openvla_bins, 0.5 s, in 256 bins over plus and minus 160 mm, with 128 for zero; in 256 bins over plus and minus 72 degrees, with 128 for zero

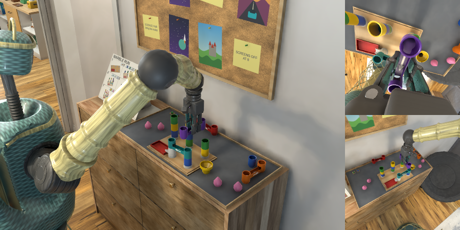R 94 58 1583, 3 87 49, 65 36 -67, 22. Base. Camera 1026, -3 -87 -49

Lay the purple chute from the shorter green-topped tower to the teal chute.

140 169 138 128 128 128 0 128 128 128
